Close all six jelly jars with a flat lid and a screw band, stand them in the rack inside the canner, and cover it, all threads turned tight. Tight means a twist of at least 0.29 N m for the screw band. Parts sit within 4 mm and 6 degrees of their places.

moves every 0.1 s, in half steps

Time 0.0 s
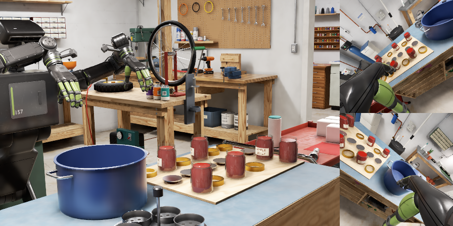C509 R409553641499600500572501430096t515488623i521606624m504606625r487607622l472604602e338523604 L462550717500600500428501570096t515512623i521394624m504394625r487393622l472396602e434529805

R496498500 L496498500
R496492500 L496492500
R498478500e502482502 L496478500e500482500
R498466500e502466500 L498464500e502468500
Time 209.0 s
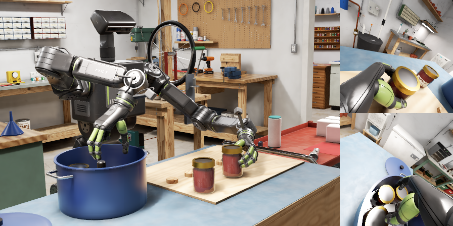C509 R456578563500600500426499433077t515501624i524593626m506593625r490541563l479540558e403514605 L552605625429544446439500580065t513495626i523415626m506415625r490460563l479461556e534589738

R550494585502400500500r500500502e454498499 L419474542500524500500t505463494l500500498
R553498588502396500500l500500501e454514495 L401480549500530500500r500500497l500500498
R553498586500396500500r500500502e458514497 L393488550500532502500l500499498
R555498586500396500500r500499501e466508501 L393498550500534502500
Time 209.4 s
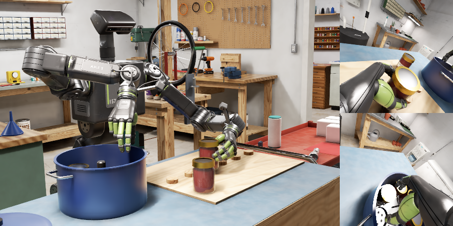C509 R468578582499600500495500400077t515501624i524593626m506593625r490541565l478540559e393514605 L531602635419544462457500590064t514495625i523416626m506416625r491460559l479461553e534592747

R555500586500396500500l501499501e472508500 L399504550498532500500r499499498l500499498
R555502588502396500500e476512498 L415514542498528500500
R555504588502396500500e486514497 L434518531500522502500
R555508586502394500500e498514496 L457518519500514502500r500499498l500499499
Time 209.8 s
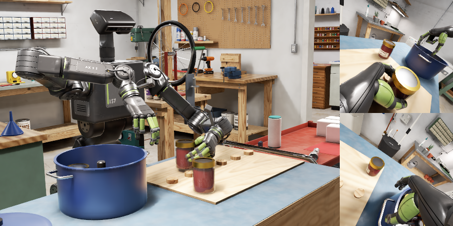C509 R479578601499600499568500427077t515501624i524593626m506593625r490540566l479539560e388516605 L511605644413544479477500597064t514495625i523416626m506416625r490459558l479460552e531596752

R554510584502396500500e512514493 L479514512500506500500
R554510580502400498500e527514492 L492508507
R552512578502404500500
R550512579502408500500e559536488 Lm500519496r500498499l500499500
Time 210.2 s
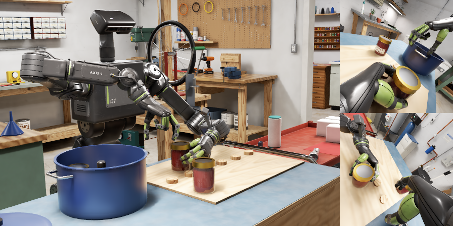C509 R491581619499600499600501496077t515501624i524593626m506593625r490540566l479539560e394519604 L508607646412544481479500598064t516495625i523416626m506416625r490458556l478459551e530597752

R550512577502408500500e567566483
R548514575502406500500e585570490 L500502502
R550514577502404500500
R546510575502410500500
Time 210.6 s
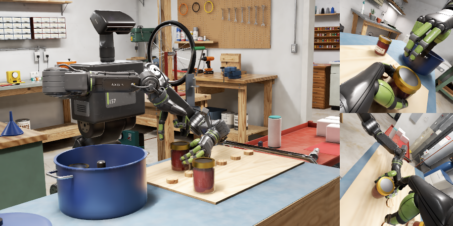C509 R502584636499600500578501562077t515501624i524593626m506593625r490540566l479539560e412531602 L509607646412544481479500598064t517495625i524416626m507416625r490457555l478458551e530598752

R539508563502424500500
R525506544500448498500
R514502525500470498500
R505500512500486500500 Lt500462494
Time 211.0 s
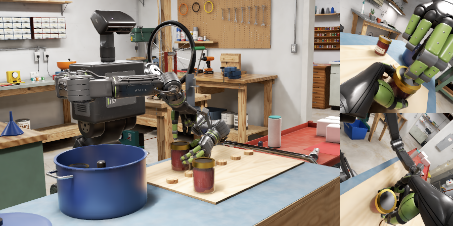C509 R508585646500600500545500589077t515501624i524593626m506593625r490540566l479539560e427537606 L509607646412544481479501598064t517495625i524416626m507416625r490457555l478458551e530598752

R500500504500494500500
hold
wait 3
R498498500
R496500498
